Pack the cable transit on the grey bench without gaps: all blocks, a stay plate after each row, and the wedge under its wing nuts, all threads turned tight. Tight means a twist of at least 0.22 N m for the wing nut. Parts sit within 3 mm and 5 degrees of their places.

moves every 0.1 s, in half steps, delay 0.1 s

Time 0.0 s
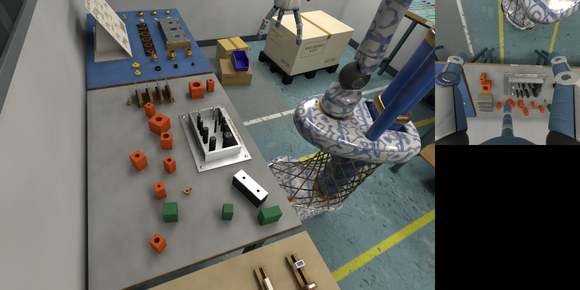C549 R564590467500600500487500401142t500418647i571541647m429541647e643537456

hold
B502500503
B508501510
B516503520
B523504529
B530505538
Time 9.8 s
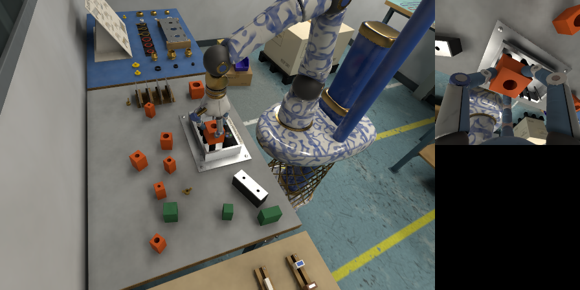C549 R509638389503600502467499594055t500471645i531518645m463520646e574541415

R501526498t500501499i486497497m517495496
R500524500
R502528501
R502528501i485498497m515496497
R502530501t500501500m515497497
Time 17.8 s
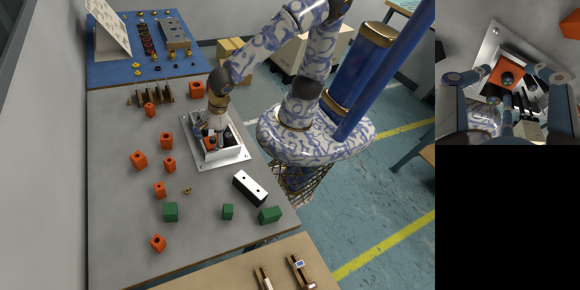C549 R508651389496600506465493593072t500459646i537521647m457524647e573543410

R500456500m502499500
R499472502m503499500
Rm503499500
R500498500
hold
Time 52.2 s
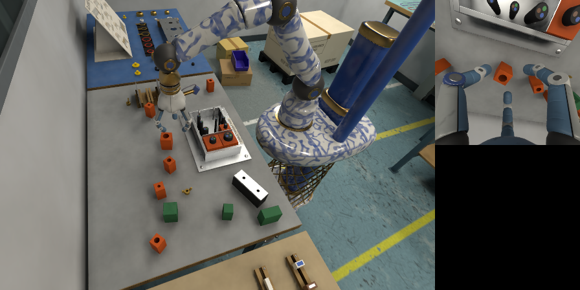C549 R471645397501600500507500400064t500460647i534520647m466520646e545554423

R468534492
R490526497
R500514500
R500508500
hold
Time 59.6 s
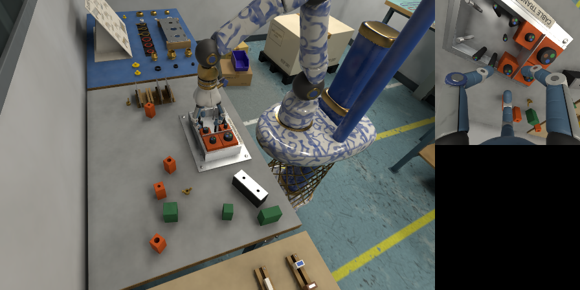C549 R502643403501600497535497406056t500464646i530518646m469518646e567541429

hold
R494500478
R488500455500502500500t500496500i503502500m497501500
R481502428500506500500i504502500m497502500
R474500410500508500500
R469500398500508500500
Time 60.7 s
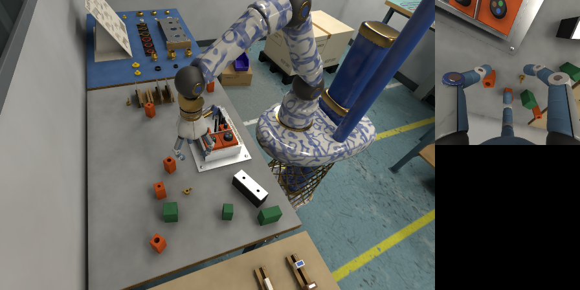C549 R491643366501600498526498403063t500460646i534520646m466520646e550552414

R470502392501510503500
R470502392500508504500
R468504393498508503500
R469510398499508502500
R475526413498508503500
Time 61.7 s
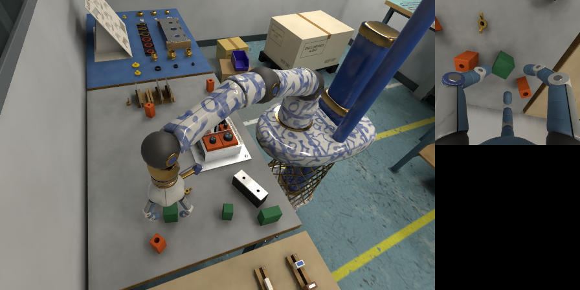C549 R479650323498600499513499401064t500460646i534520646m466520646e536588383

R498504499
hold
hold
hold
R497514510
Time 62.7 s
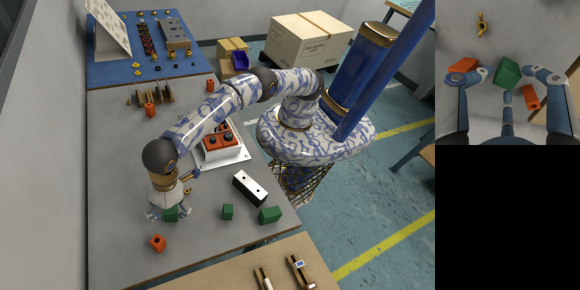C549 R478658326500600500511500401056t500464646i531518646m469518646e535589384

R500500500t500504500m503498500
Rt500504500i496498500m503498500
Rt500504500i496498500m503498500
Rt500504500i496498500m503498500
Rt500504500i501500500m503498500
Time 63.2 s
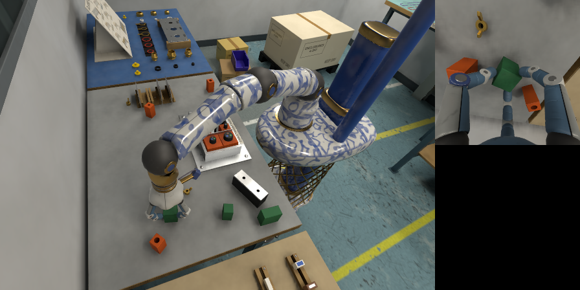C549 R478659326500600500511500401046t500470646i527516647m473516646e535589384

Rt500504500m499500500
Rt500502499i496498498m503498499
Rt500504498i491495497m507496497
R500496500t500505498i488494497m510495497
R500480500i491495497m509496497
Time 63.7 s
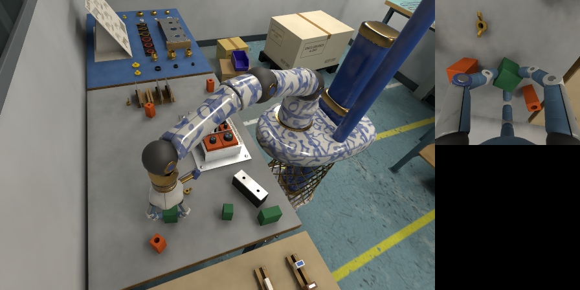C549 R478659326500600500511500401041t500473646i526514646m474514646e535589384

R500460500t500506499
R502436501499504502500t500505498
R502418505496510503500
R508412518498522499500t500505498m508496498
R513418535501532498500
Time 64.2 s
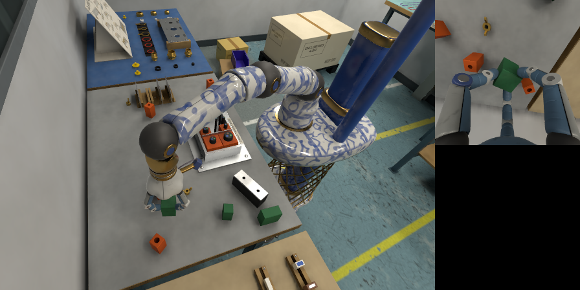C549 R478644326498600498505498400039t500474645i525514646m475514646e536585384

R522438556501536498500
R531458576501538498500
R536476588499538497500
R535490590499538497500
R536498591501540498500
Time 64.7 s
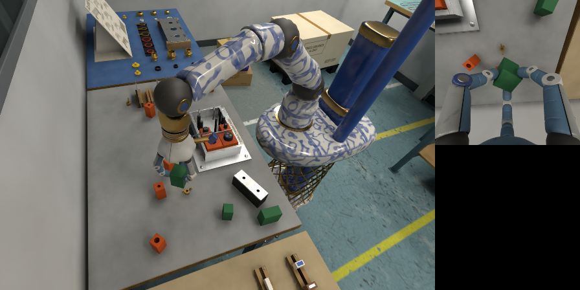C549 R485632342499600498475498403039t500474645i525513646m475514646e544564397

R536498591501540498500
R536498591501538498500
R536498591502538497500
R536498591502538497500i492496498m508495497
R537498589501538498500
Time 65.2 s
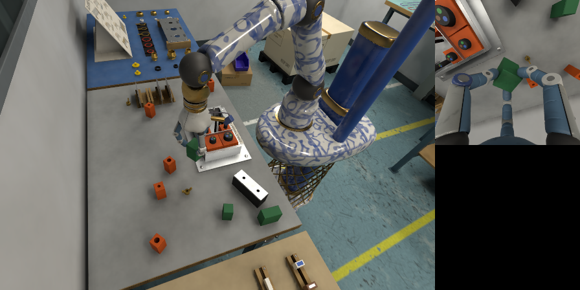C549 R495632368500600498439499421039t500474645i525513646m475514646e558548412

R536498591501538498500
R537498589501538498500
R535498590501538498500
R536498588501538498500
R532500582501536498500
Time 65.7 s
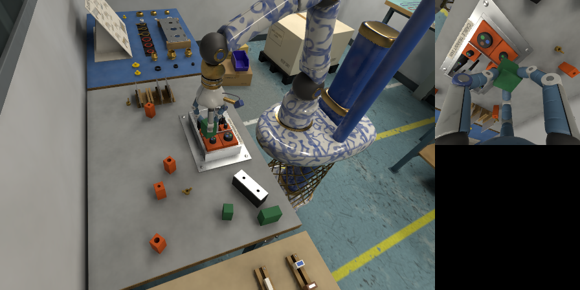C549 R505632392499600498415498447039t500474645i525513646m475512646e572540424

R530504574502532497500
R519512547502520497500
R506516522501510498500
R502512505
R500508500
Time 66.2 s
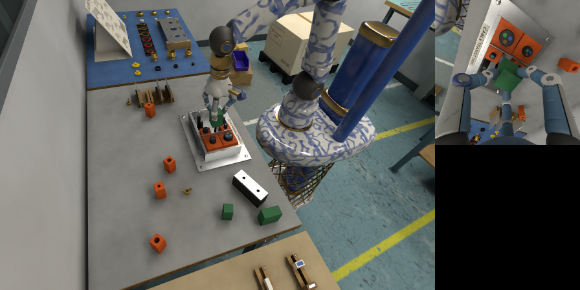C549 R510634406500600498406500465039t500474645i525513646m475512646e580538430

R500504500
hold
hold
hold
R501502503497498501500
R502506505495498502500t500504499i492496497m509497497
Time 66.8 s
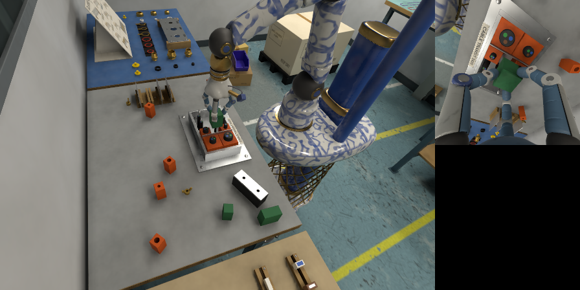C549 R510636406501600499406500465039t500474645i525513646m475512646e579538429

R503510504495500502500
R502514501497500501500
R502516501
R502516501
R500516500
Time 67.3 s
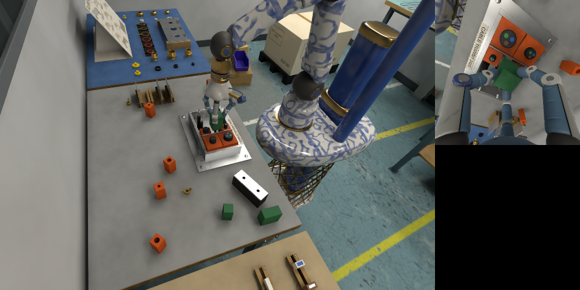C549 R511639406500600495407498464039t500474646i525513646m475513646e579538430

R500518500
R500518500
R500520500
R501522498
R501524498
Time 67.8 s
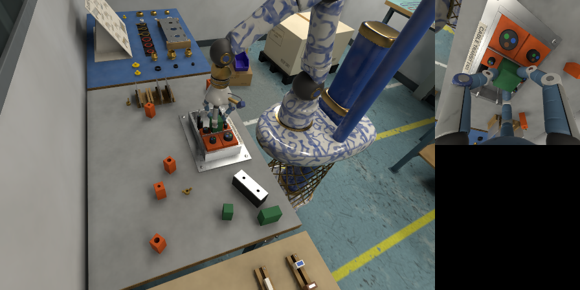C549 R511645406500600495407498464039t500474646i525513646m475513646e577539429

R500516500
R500508500
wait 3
Rt500502500i496498499m504499499
Rt500501500i499500500m501500500
R500498500t500499500i501501500m499501500
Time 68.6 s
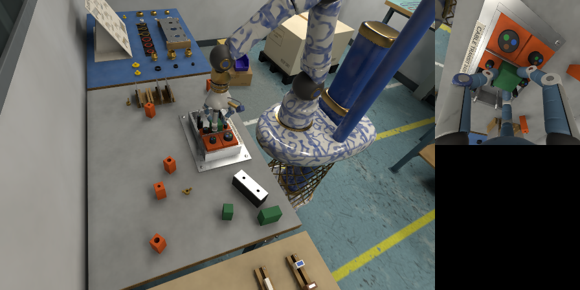C549 R511648406500600495407498464039t500474646i525513646m475513646e575539428

Rt500498500i501501500m499501500
R500496500t500497500i502501500m498501500
R500494500t500497500i502501500m498501500
R500490500t500493500i504503500m496503500
R500484500i504503500m496503500
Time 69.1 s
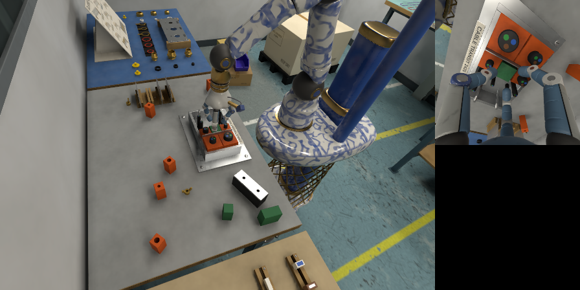C549 R511647406500600495407498464045t500471646i527514647m473514646e575539428

R500480500t500495500i503503500m497503500
R500480500
R500488500
hold
hold
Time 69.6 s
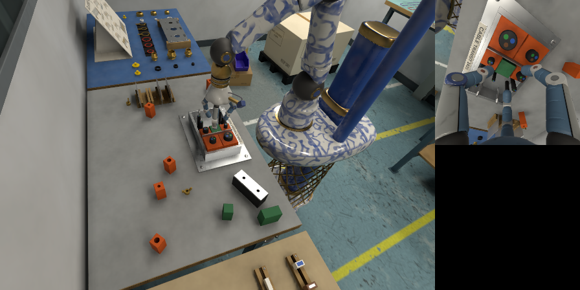C549 R511643406500600495407498464055t500465646i531517647m469517646e577539429

Rt500497500i502502500m498502500
Rt500491500i507505500m493505500
Rt500486500i512507500m488507500
Rt500483500i515509500m485509500
Rt500482500i516509500m483510500
Rt500482500i517510500m483510500
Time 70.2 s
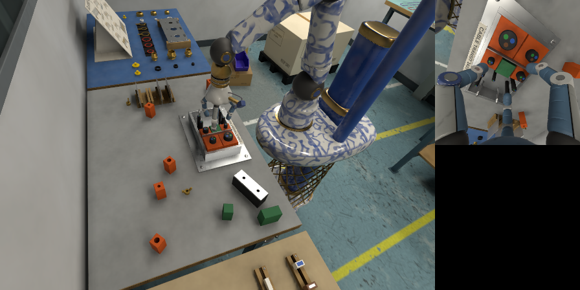C549 R511643406500600495407498464080t500451646i541524647m459524646e577539429

Rt500484500i517510500m483510500
Rt500482500i517510500m484509500
Rt500485501i515508500m485509500
hold
R501498498497488501500t500494500
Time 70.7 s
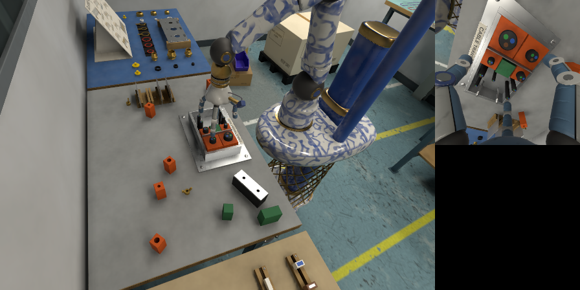C549 R511643406500600495407498464132t500427647i564537647m436537647e577539429

R502496497494474499500t500496499i501501500
R502496497492466498500t500498499
R501498494491464500500
R501498494491464500500
R503496495491464500500
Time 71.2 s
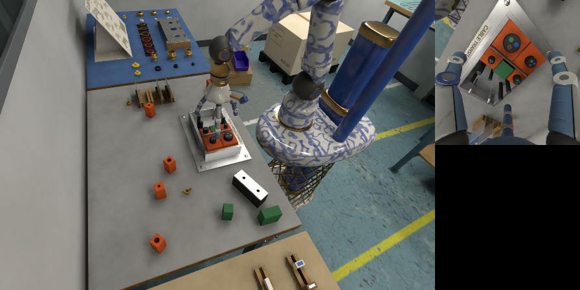C549 R511642405502600490417496445142t500418646i572541647m429541647e577539429

R501496494490466501500
R501498494492466502500
R503498495492466502500
R503498495490466501500
R503496495489466503500
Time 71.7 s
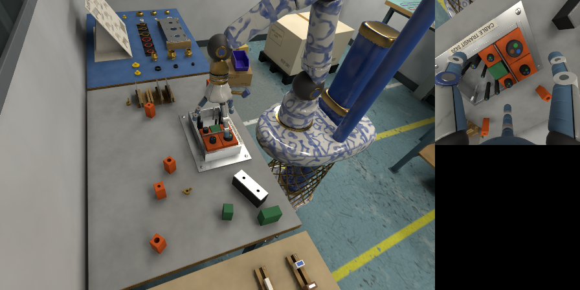C549 R512642403505599484437491423142t500418646i572541647m429541647e576539430

R500496496491466504500
R501498494491466504500
R501498494488466505500
R501496494488466505500
R503496495490466506500
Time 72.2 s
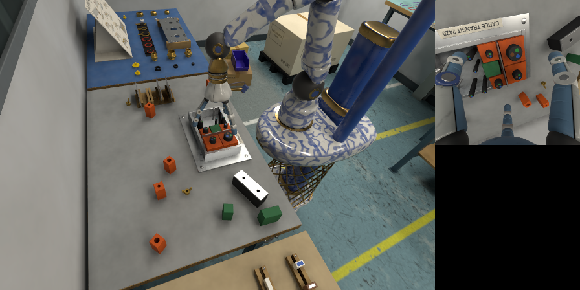C549 R513641401508597476467480408142t500418646i572541647m429541647e575539430

R501498494490466506500
R501498494487466507500
R503496495487468507500
R503496495489468508500
R501498494488466509500
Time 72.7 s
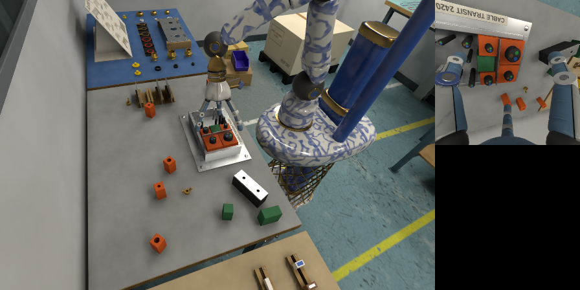C549 R513640399512594468499468405142t500418646i572541647m429541647e574539431

R501498494488466509500
R503498495489470508500
R502498497490474506500
R501512498493484505500
R501530498
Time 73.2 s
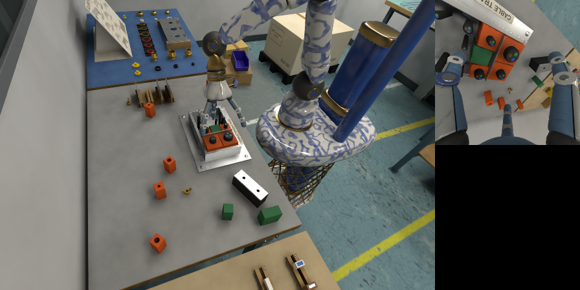C549 R514639398515592463528460413142t500418646i572541647m429541647e573540432

R500546500
R500554500
R502556501
R502554501
R501542503e475510488
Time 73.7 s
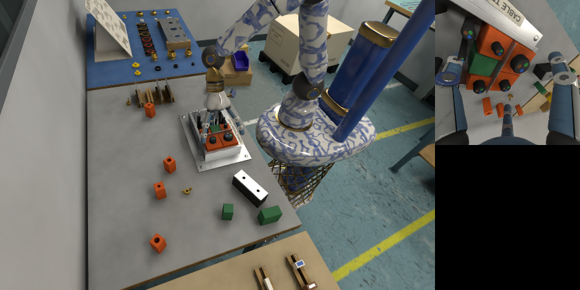C549 R514651397515591461531459414142t500418646i572541647m429541647e566542431

R500528500502500501500e483508489
R502514497
R503504495
R504500493
R502498492
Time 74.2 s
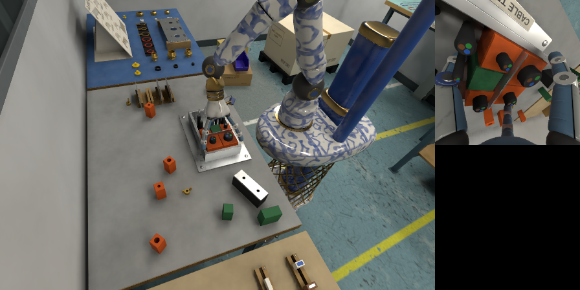C549 R514658397514591462531459414142t500418646i572541647m429541647e562544429

R502498492
R502500492
hold
hold
hold
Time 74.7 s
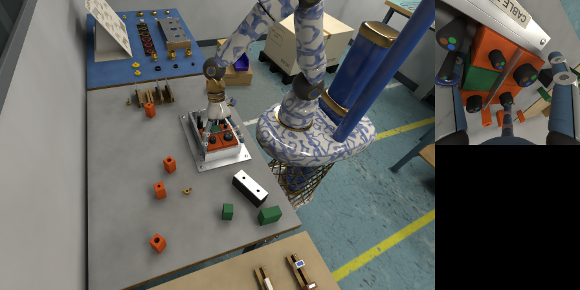C549 R515658395514591462531459414142t500417646i572541647m429541647e562544429

R498498503
R498498508
R497498510
R496494511
R498480508
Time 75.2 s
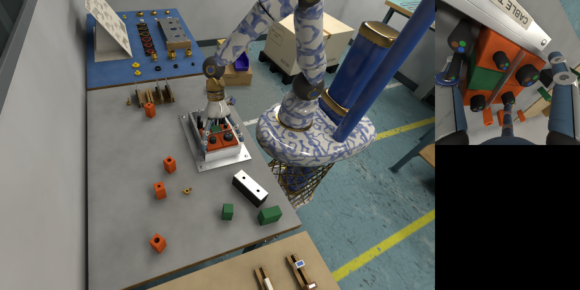C549 R514658396514591462531459414142t500417646i572541647m429541647e562544429

R498464503
R499450502
R500442500
R498436499
R499440502t500504501i497498500m503498500
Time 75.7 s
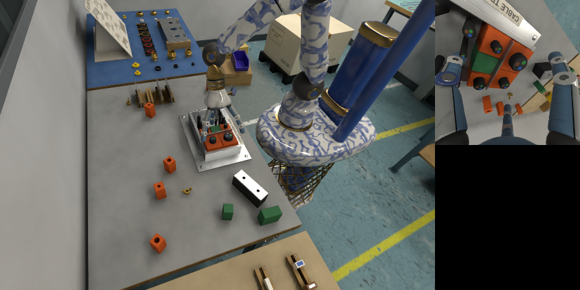C549 R514646397514591462531460414142t500417646i572541647m429541647e568541430

R496462507510500503500t500509501i492495500m508495500
R495488513523500508500t500513500i490494499m510494499
R494500515529500509500t500511499i491495499m509495499
R495502518528500511500t500508499i491495499m509495499
R495502518528500511500t500505500i490494500m510494500
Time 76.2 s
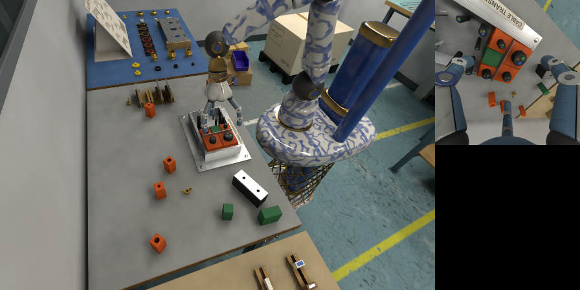C549 R513640400510596475532473409125t500430647i561535647m439535647e575539430

R496502516528500511500t500505500i490494500m511494500
R495502513525500509500t500505500i489494500m511493500
R496500511521500507500t500507500i490494500m511494500
R496500507t500508500i490494500m511494500
Rt500509500i490494500m511494500
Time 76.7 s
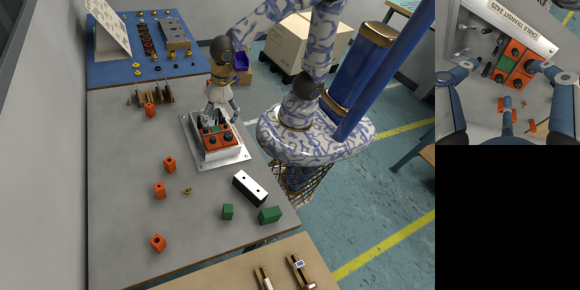C549 R511640405501600498533498406097t500438647i547527647m454527646e578539429

R499500502502500501500t500509500i490494500m510494500
Rt500509500i496498500m504497500
Rt500509500i496498500m504497500
Rt500511500i497498500
Rt500501500m503499500
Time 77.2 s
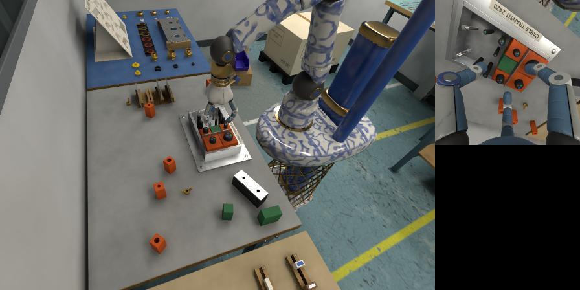C549 R511640406500600500533500406069t500453647i536521647m465520646e578539429

R499500502t500504499i492495498m508496498
R485500515500510500500t500506498i488494497m511494497
R466502532500524500500t500506500i497499500m502499500
R447502551500536500500t500509501i497498502m503498502
R433502563500544500500t500510501i495497502m505497502
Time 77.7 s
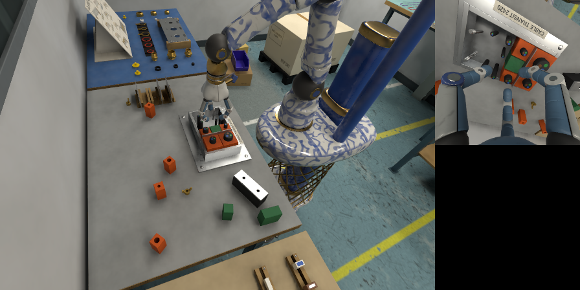C549 R508641409500600500526500403050t500461645i526515645m474515645e575539429

R426502571500550500500t500511501i491495501m509495501
R425504573500552500500t500512500i493496500m506496500
R425504573501552503500t500507500i495497500m505497500
R424504575501552503500t500506500i497498500m503498500
R423504574501554503500t500502499i496497499m504498499
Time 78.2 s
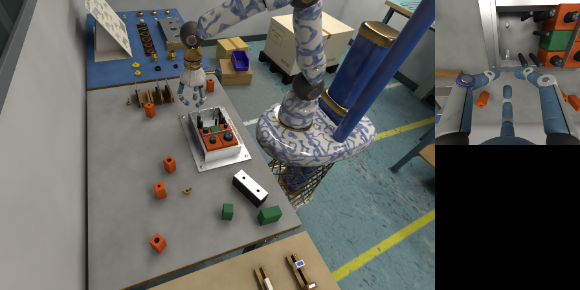C549 R486641429500600500476500403030t500477647i520511647m481511647e561544429

R423504574502552501500t500506498i492495497m508495497
R424504572502552501500t500502500i499500500m501500500
R424504572501552503500
R425506570501552503500i503502501
R426506571501552503500
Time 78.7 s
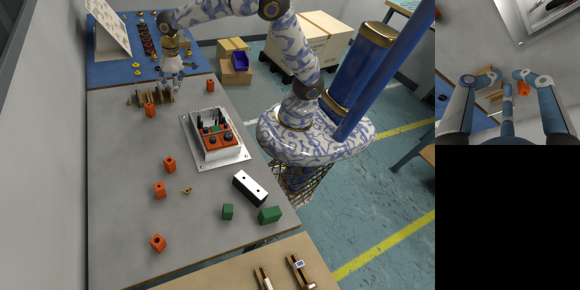C549 R466642448500600500433500426022t500480646i516510646m484510646e543554432

R424508572501552503500
R426510568499550502500
R439514557499542502500
R455516544501532503500
R476516523501518503500
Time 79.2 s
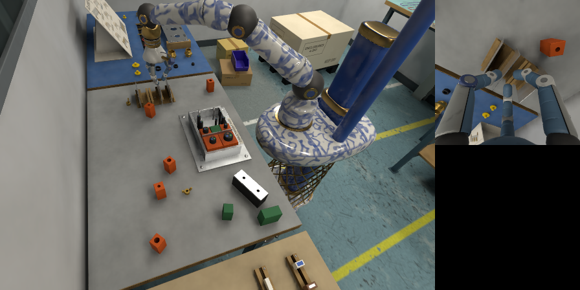C549 R447645466500600500408500462024t500480647i517510646m483510647e525573441

R491516509
R498512499500502500500
R501508498
R500504500
hold
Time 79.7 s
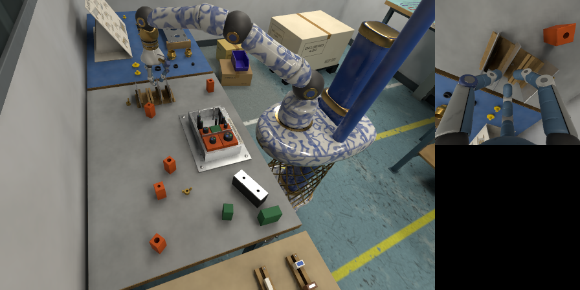C549 R445648468500600500405500467024t500480647i517510646m483510647e522578443

hold
R503516499500498500500
R506532501t500503500i498499500m502498500
R506534501t500505500i496498500m504497500
R503526499t500505500
R500516500t500505500i496497500m505497500
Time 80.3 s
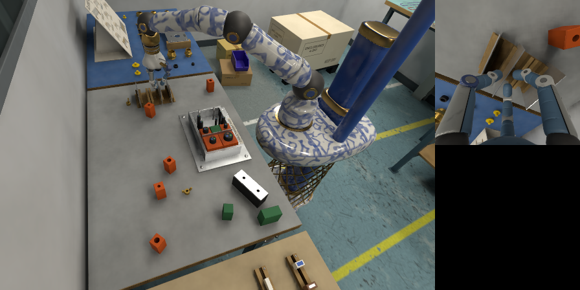C549 R446653468500600500406500466020t500482647i516509647m484509647e522578443

Rt500505500i496497500m505497500
Rt500505500i496497500
Rt500505500i496498500m505497500
Rt500505500i495498500m505497500
Rt500500499i495497500m501500500
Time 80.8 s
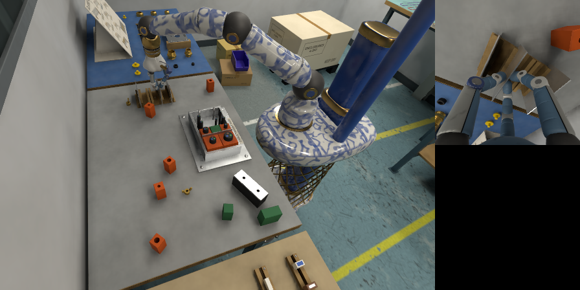C549 R446656468500600500406500466007t500489647i510506647m490506647e521579442

Ri495497499
Rt500504498i498498498m503497498
Rt500510497i493495495m510494495
Rt500514494i488492491m515490491
R500496500t500515492i484489488m517489488
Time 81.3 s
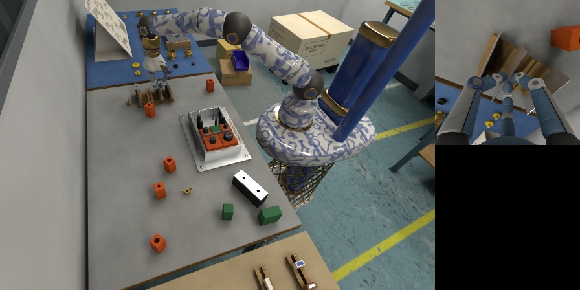C549 R446656468500600500406500466002t500490647i507505647m493505647e521579442

R500482500m516489489
R500460500t500514492i485490489
R501434498i486490490
R502416497502496501500
R514410487502478501500
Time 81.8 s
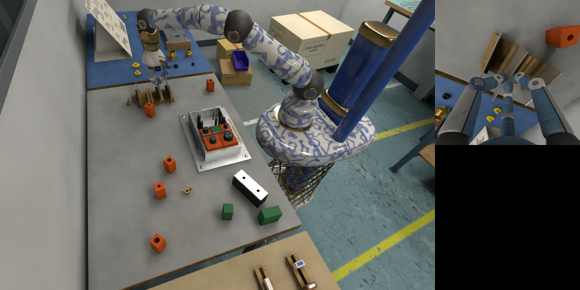C549 R446648468500600500406500466000t500492647i506505646m495505646e522577443

R532416472500460500500
R553440449501450498500e557428463
R568466435503446499500
R577484426503446499500
R580492425503444499500
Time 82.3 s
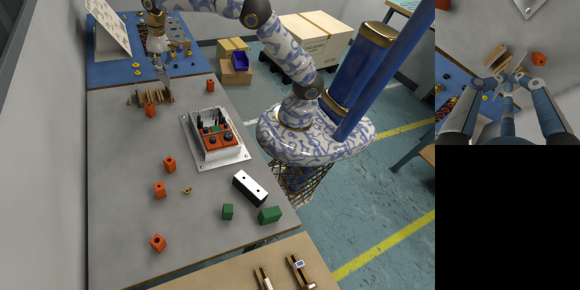C549 R456630458499600501423500436000t500492647i506505646m495505646e535561436

R580498425504444497500
R579498423502446497500
R579498423502446497500
R578498425502446497500t500515492i485490490m514488490
R578498425502446497500
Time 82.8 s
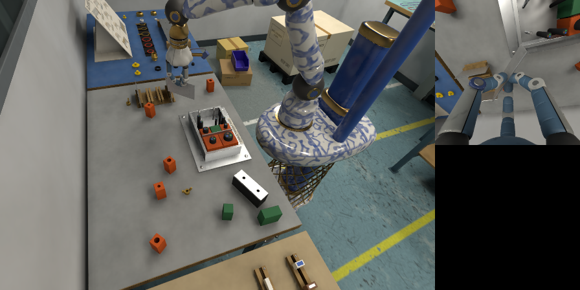C549 R478630438498600503465502406000t500492647i506505646m495505646e557546430

R579498423502444497500
R579498423502444497500
R577498426502446497500
R569502433502454497500
R556506444502462497500
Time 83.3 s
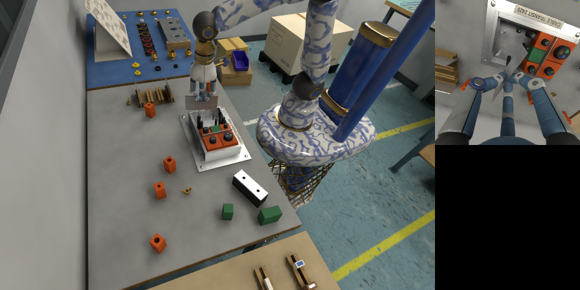C549 R499630418497600505516505401000t500492647i506505646m495505647e575539430

R535510467501476498500
R515514485499488497500
R504512497t500514492m516489489
R498508499
hold
